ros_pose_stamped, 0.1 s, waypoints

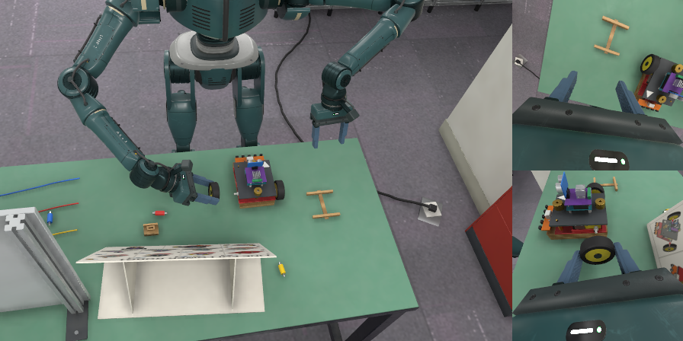R 522 -77 64, 4 84 -55, 98 8 19, 58. L 443 271 155, 31 3 -95, 9 -100 -1, 72. Base. Camera 1193 -173 1194, -53 17 -83, 17 98 9
right_pose: {position: {x: 0.5220, y: -0.0774, z: 0.0635}, orientation: {x: -0.564, y: -0.675, z: -0.379, w: 0.289}}
right_gripper: {position: 0.0577}
left_pose: {position: {x: 0.4434, y: 0.2705, z: 0.1553}, orientation: {x: -0.986, y: -0.046, z: -0.160, w: 0.010}}
left_gripper: {position: 0.0717}
base: {forward: 0.0000, left: 0.0000, turn_left: 0.000}

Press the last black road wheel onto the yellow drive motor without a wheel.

right_pose: {position: {x: 0.5241, y: -0.0633, z: 0.0478}, orientation: {x: -0.589, y: -0.626, z: -0.380, w: 0.342}}
right_gripper: {position: 0.0478}
left_pose: {position: {x: 0.4432, y: 0.2706, z: 0.1553}, orientation: {x: -0.986, y: -0.041, z: -0.159, w: 0.009}}
base: {forward: 0.0000, left: -0.0001, turn_left: 0.000}
